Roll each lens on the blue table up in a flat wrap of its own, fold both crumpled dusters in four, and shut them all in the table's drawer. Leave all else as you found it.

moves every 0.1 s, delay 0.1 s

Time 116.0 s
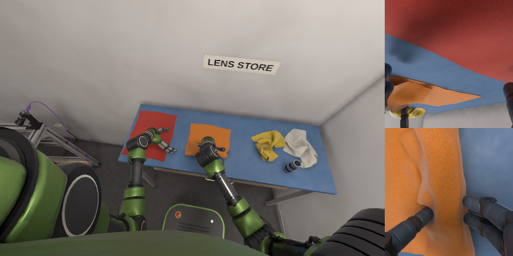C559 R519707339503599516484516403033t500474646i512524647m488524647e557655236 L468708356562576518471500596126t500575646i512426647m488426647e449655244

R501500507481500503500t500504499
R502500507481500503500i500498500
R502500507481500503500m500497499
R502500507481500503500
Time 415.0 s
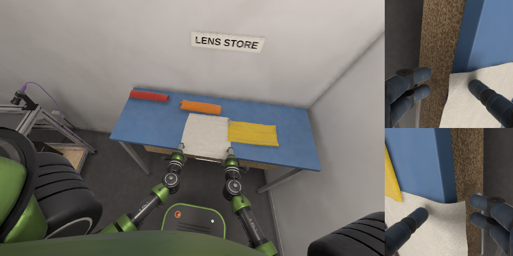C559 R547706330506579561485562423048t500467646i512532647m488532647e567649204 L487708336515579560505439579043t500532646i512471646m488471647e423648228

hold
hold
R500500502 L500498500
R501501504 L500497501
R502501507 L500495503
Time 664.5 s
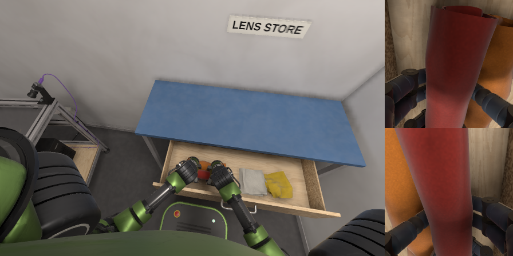C559 R524722308483598500480496402033t500477644i512526646m488527647e567652214 L505722311517598494514504599033t500525645i512477646m488474647e430652240

R499510497 L500510497
R499510497 L499510496
R499510496501500500500 L499510496
R499510495 L499510495501500500500
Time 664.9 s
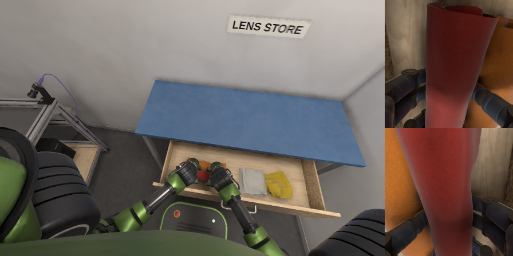C559 R524725307483598500480497402033t500477644i512526646m488527647e567652214 L505726311517598495514503599033t500525645i512477646m488474647e430652240

R499509494 L499509494
R499509494501500500500 L499508493
R499508493 L499508493502500499500
R499507492502500500500 L499508492
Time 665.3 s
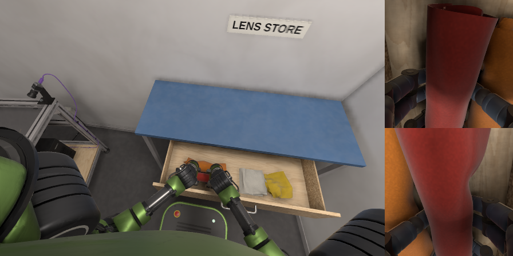C559 R523729306483598501481498402033t500477644i512526646m488527647e568652214 L505729309517599495514502599033t500525645i512477646m488474647e429652240

R499506493 L499506493
R499504494 L499504494501500500500
hold
hold
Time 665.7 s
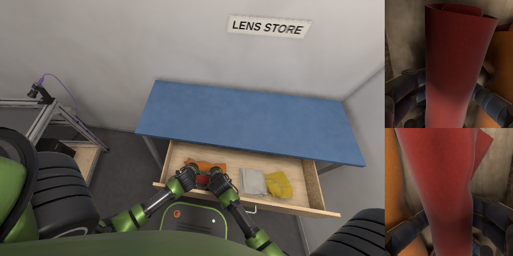C559 R523731304483598503481499402033t500477644i512526646m488527647e569651213 L505731307517598497514501599032t500525645i512477646m488474647e428652240

L500500499
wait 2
R500500500m500491498
Rt500506499i500494499m500493498 L500500500t500494498i500504499m500507498
R500501500t500498500i500499500m500498499 L500501500t500501500i500498500m500501499
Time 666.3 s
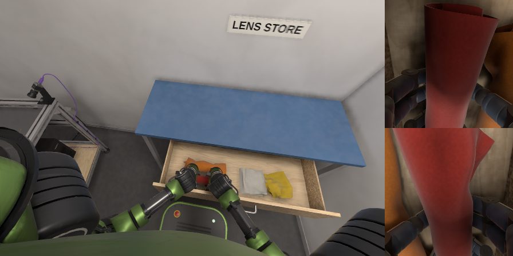C559 R523731304483598503481499402033t500476644i512526646m488527647e569651213 L504731307517598497514501599033t500525645i512477646m488474647e428652240

Rt500494501i500502500m500501500 Lt500504501i500495501m500497500
Rt500494501i500503500m500502500 Lt500505501i500494501m500497500
Rt500495501 Lt500504501m500497500
Rt500495500i500503500m500503500 Lt500504500i500494500m500497500
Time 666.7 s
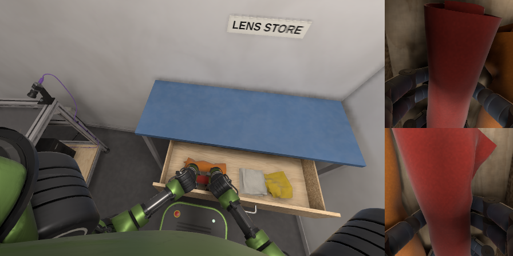C559 R523731304483598503481499402040t500471645i512528646m488528647e569651213 L505732307517598497514501599040t500529645i512473647m488472647e428652240

Rt500497500 Li500494500
Rt500499500
L500500499i500496500
Rt500498500i500503500m500502500 Lt500502500i500495500m500497500
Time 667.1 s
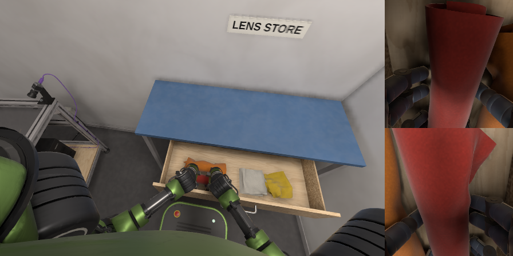C559 R523731304483598503481499402046t500467646i512530646m488531647e569651213 L505732307517598497514501599046t500532645i512468647m488469647e428652240

Rt500498500
Rt500496500i500504500m500504500 L500500500t500503500i500495500m500496500
Li500496500
R500500500t500498500 Lt500502500
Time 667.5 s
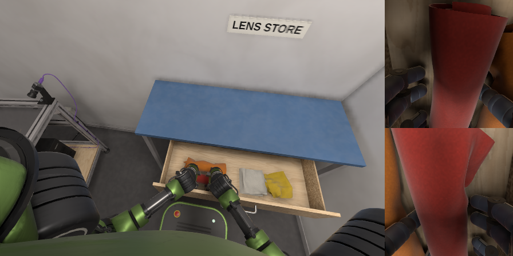C559 R523731304483598503481499402051t500465646i512533646m488533647e569651213 L505732307517598497514501599052t500535645i512464646m488466647e428652240

hold
Rt500498500i500503500m500502500 Lt500503500i500497500m500497500
R500499500m500502500 L500499500
Lm500498500
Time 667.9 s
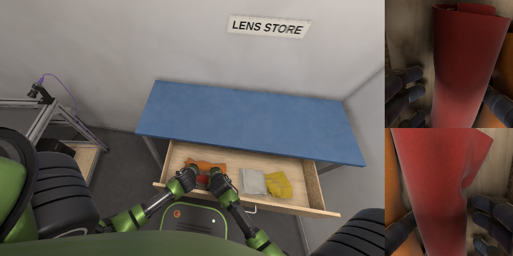C559 R523731304483598503481499402055t500463645i512536646m488535647e569651213 L505732307517598497514501599057t500537645i512462646m488464647e428652240

R500499501 L500499501i500500501
R500499501 Li500502500
R500498501 L500499501
L500498500i500502500
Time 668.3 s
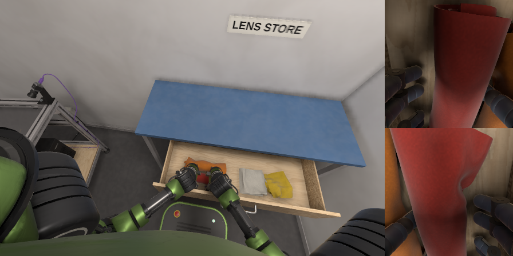C559 R523731304483598503481499402057t500462645i512537646m488536647e569651213 L505731307517598497514501599058t500538645i512461647m488463647e428652240

hold
hold
hold
R500498500 L500498501
R500496501 L500497502
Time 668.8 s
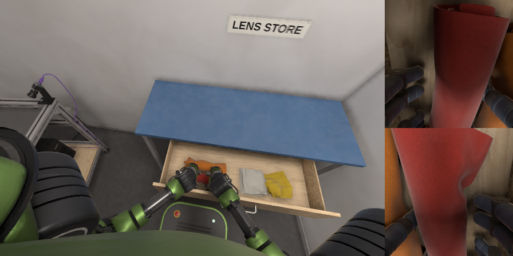C559 R523731304483598503480499402057t500462645i512537646m488536647e569651213 L505731307517598497514501599058t500538645i512463647m488463647e428652240

R500494503 L500494503
R501491503 L501491503
R501489504 L501489503
R501488503 L501489503
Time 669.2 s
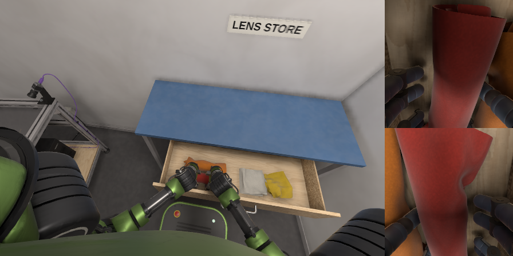C559 R523730305483598503481499402057t500462645i512537646m488536647e569651213 L505730308517598497514501599058t500538645i512463647m488463647e428652240

R500489503 L501489503
R500488502 L500488503
R500488502 L500488502
R500488501 L500488501
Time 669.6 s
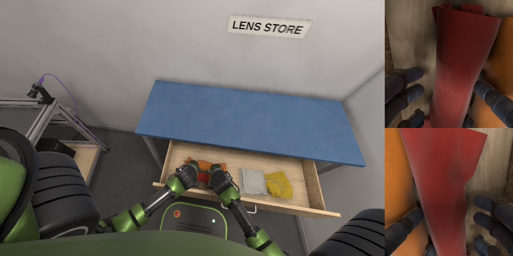C559 R523726306483598503481499402057t500462645i512537646m488536647e568651213 L505726309517598497514501599058t500538645i512463647m488463647e428652240

R500488501 L500488501
R500488501 L500488501
R500488501 L500488501
R500488501 L500488501
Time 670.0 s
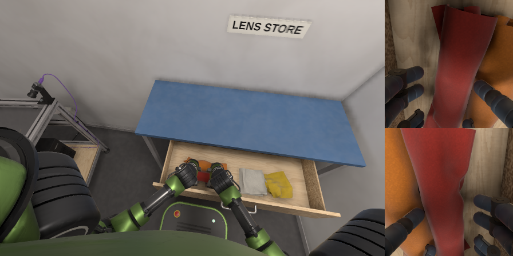C559 R523722306483598503481499402057t500462645i512537646m488536647e569651212 L505723310517598497514500599058t500538645i512463647m488463647e428652239

R500490501 L500490500
R500492500 L500492500
hold
hold
